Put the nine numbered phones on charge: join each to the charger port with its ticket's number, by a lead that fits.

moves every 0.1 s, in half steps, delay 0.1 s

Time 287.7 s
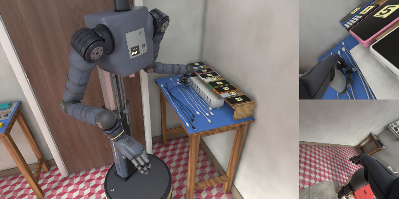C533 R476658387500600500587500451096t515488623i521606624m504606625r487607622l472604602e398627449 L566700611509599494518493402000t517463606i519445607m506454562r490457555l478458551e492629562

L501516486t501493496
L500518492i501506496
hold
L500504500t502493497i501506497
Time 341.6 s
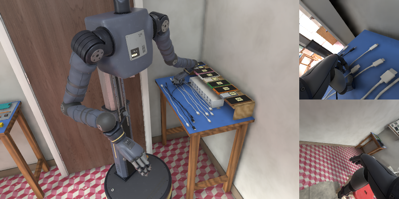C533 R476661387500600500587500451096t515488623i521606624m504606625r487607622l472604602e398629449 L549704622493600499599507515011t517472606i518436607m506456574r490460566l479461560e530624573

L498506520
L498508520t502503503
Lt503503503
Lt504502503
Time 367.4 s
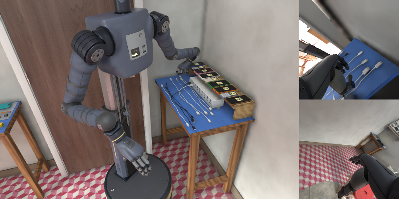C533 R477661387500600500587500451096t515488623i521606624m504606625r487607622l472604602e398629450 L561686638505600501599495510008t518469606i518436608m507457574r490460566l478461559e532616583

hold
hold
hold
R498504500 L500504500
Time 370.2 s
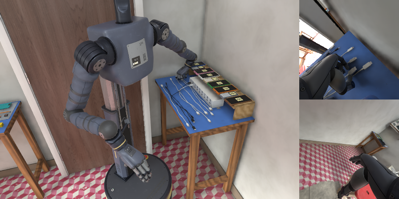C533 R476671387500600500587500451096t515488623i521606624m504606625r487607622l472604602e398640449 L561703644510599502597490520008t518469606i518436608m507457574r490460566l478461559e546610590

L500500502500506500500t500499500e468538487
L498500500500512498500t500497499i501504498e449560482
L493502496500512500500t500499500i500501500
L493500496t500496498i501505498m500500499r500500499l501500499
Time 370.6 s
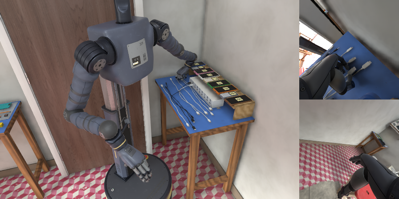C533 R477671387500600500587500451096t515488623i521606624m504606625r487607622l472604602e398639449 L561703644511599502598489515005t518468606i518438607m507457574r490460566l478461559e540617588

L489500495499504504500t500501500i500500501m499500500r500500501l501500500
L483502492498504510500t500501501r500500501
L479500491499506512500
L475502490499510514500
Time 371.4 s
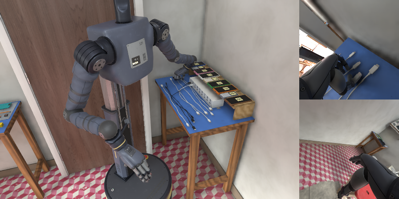C533 R476671387500600500587500451096t515488623i521606624m504606625r487607622l472604602e398639449 L553703641497600500600503503005t518468607i518439608m506457574r490460566l479461559e534623585

hold
L498500500500500502500
hold
hold
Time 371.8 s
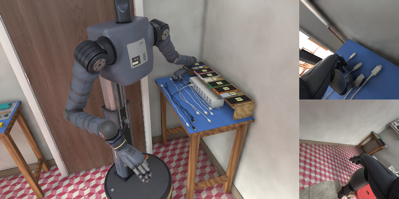C533 R476671387500600500587500451096t515488623i521606624m504606625r487607622l472604602e398639449 L551703641494600500600506501006t518468607i518439608m506457574r490460566l479461559e534624584

Li500499500
L500494500501498496500t500501500i500498500
L503488503500496492500
L514484509501492486500t500501500
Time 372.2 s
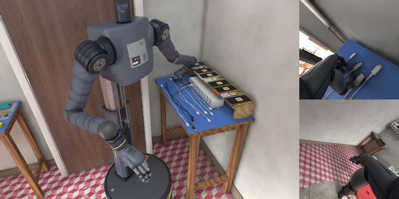C533 R477671387500600500587500451096t515488623i521606624m504606625r487607622l472604602e398639449 L551703641496600500600504502007t518469607i518437608m506457574r490460566l479461559e532625584

L530484515500488482500
L539492517502486482500
L542500515502486484500
L527510508500492490500
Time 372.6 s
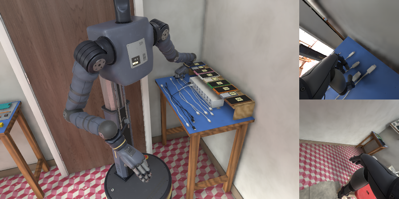C533 R476671387500600500587500451096t515488623i521606624m504606625r487607622l472604602e398639449 L558700644508600501599492511008t518469607i518437608m506457574r490460566l479461559e537620587

L512512503
L500514500
L500512500
hold
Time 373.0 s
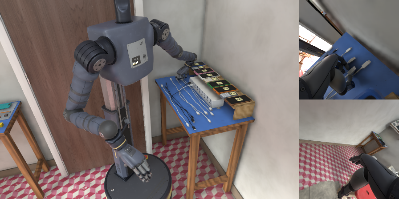C533 R476671387500600500587500451096t515488623i521606624m504606625r487607622l472604602e398639449 L561703645511599501599489513008t518469607i518437608m506457574r490460566l479461559e541616588

Li499500500
hold
hold
hold
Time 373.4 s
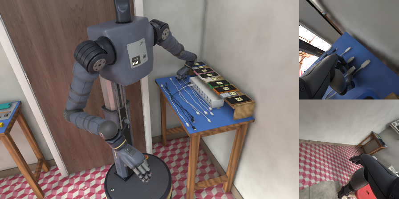C533 R476671387500600500587500451096t515488623i521606624m504606625r487607622l472604602e398639449 L561703645511599501599489513008t518470607i518437608m506457574r490460566l479461559e543614588

L494502499
L488502497500498502500t500497499i500503499r500500499
L483502494501498506500t500494497i501505497m501500497r500500497l500500498
L479502493500500510500t500499500i500501500m500500501r499500500l500500501
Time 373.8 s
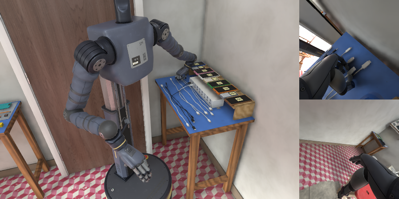C533 R476671387500600500587500451096t515488623i521606624m504606625r487607622l472604602e398639449 L559704644510600501599490514006t518468606i518438607m506457573r490460566l479461559e540617588

L473502492497502512500i500499501r500500501l500500501
L473500492497504514500
L474502490499506514500i500498501
L478502489499506512500i500499500
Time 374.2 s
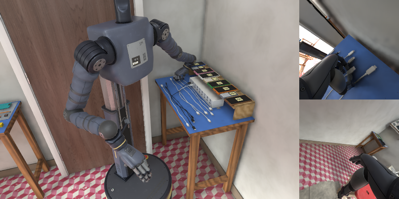C533 R477671387500600500587500451096t515488623i521606624m504606625r487607622l472604602e398639449 L554704643502600500599498512005t518468606i518438608m506457574r490460566l479461560e539618587

L483502492500502510500
L491502496499500506500
Li500501500
hold
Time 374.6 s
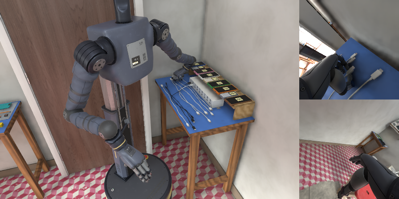C533 R476671387500600500587500451096t515488623i521606624m504606625r487607622l472604602e398639449 L551704641495600500599505510006t518468606i518437608m506457574r490460566l479461560e538619586

hold
Lt500496500i500504500
Li500505500
Lt499500500i500501499
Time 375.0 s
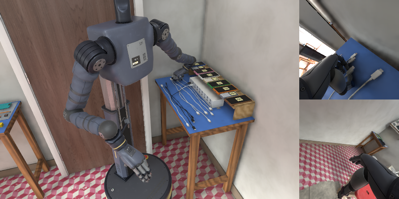C533 R476671387500600500587500451096t515488623i521606624m504606625r487607622l472604602e398639449 L551704641494600499599506510005t518467606i518439608m506457574r490460566l479461560e538619586

Lt500497499i500503498m500499499r500500499l500500499
Lt500494497i501506496m501500497r500500497l500500497
Lt501492496i502508496
Lt501493497m500500497r500500497l501500497
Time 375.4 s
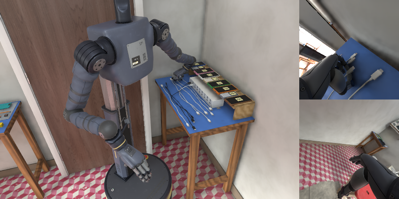C533 R476671387500600500587500451096t515488623i521606624m504606625r487607622l472604602e398639449 L551704641494600499599506510003t517466606i518440607m506457572r490460564l479461558e538619586

Li501507497m500500497r500500497l501499498
Lt501493497m500500497l501499498
Lm500500497r500500497l500500498
Lt501493497m500500497l500500498
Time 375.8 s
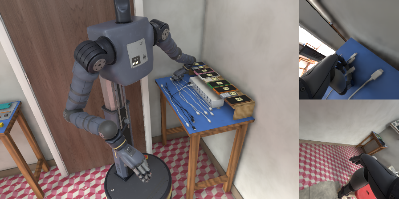C533 R476671387500600500587500451096t515488623i521606624m504606625r487607622l472604602e398639449 L551704641494600499599506510002t517466606i518441607m507457569r491460561l479460555e539619586

Lm500500497r499500497l500500498
hold
R500496500 L498498500m500500497r500499498l500499498
R500484500e500488500 L498488500e498488500
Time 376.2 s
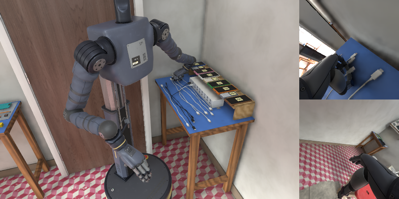C533 R476671387500600500587500451096t515488623i521606624m504606625r487607622l472604602e398639449 L551704641494600499599506510002t517466606i518440607m507457565r490460558l479460553e538620586

R500468500e500470500 L500470500e502468500
R500456500e500458498 L502452500i501507497m500498499r499499499l500499499e496462499
R500448500e499456496 L498444498e482470496
R500450500e500456498 L498450498e488464497
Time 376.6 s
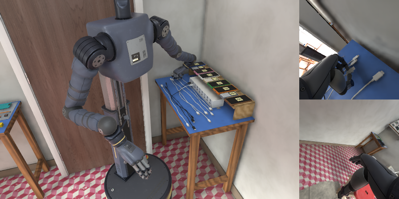C533 R477663387500600500587500451096t515488623i521606624m504606625r487607622l472604602e398632449 L551697641494600499599506510003t517466606i518441607m507456563r490458557l478458551e536614586

R498454500e500456500 L500454500r500498499e498458500
R500458500e500458500 L500458500e502456500
R500462500e500458500 L500460500e504454501
R500472500e501458504 L500472500e520444504
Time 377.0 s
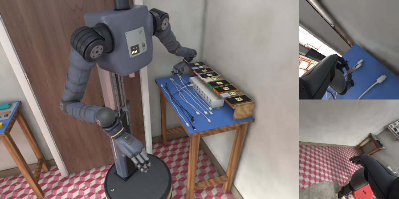C533 R476654387500600500587500451096t515488623i521606624m504606625r487607622l472604602e398625449 L551688641495600499599506510003t517466606i518441607m507455563r490457556l478458551e536607586

L500486500e518462502
Le508488502
hold
hold
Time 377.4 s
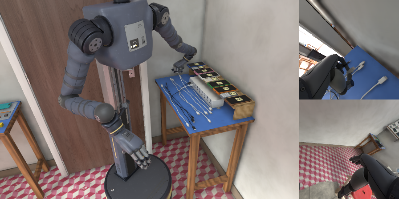C533 R476651387500600500587500451096t515488623i521606624m504606625r487607622l472604602e398619450 L551685641494600499599506510003t517466606i518441607m507455563r490457556l478458551e538600586

hold
L501486496t501491496i502509496
L502472490500502500500t502486492i503513492m500500501r500500501l500500501
L507466479502516500500t502484491i503514491
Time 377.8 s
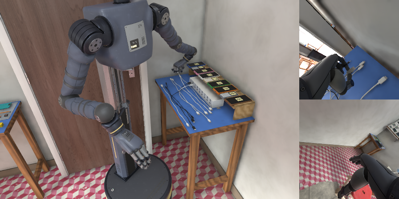C533 R477651387500600500587500451096t515488623i521606624m504606625r487607622l472604602e398619450 L551683641494600499599506510003t517466606i518441608m507455563r490457556l478458551e537601586

L509468467504530501500i501515491
L512476456504536501500m500500499r500500499
L515482452504536501500t503485493l501500499
L519490449504538501500
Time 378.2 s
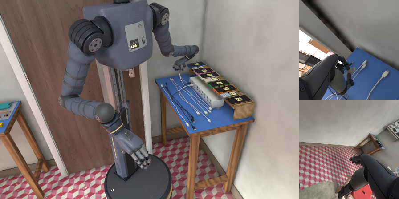C533 R476651387500600500587500451096t515488623i521606624m504606625r487607622l472604602e398619450 L553677635494600503600506493001t517464605i520441608m507455563r490457557l478458551e523611580

L519496449504538501500
L517498451504536501500
L517498451502536500500
L517500451502538500500
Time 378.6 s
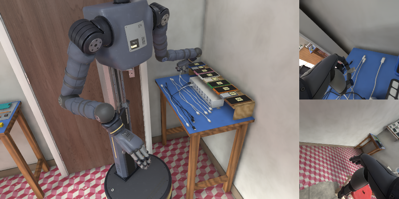C533 R477651387500600500587500451096t515488623i521606624m504606625r487607622l472604602e398619450 L557675624495600508594507466001t517464605i520441608m507455562r490457556l478458550e514617574

L518502449504538501500i501516489
L518504449504536501500
L517506451504536501500
L517510452504536501500e472502498
